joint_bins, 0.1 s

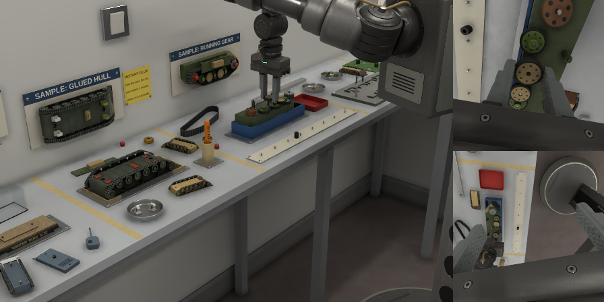R joints 163 -3 -138 82 -51 78 -137, 457 -77 507, 0 0 -100, -79 -61 0, 110. L joints 110 36 -118 114 -69 8 95, 483 261 109, 0 0 -100, 95 33 0, 32. Torso joints 692. Base. Camera -904 1157 694, 80 -43 -42, -48 -88 -2

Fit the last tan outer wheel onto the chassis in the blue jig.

128 128 128 128 128 128 128 255 126 128 128 128 129 126 128 64 128 128 128 128
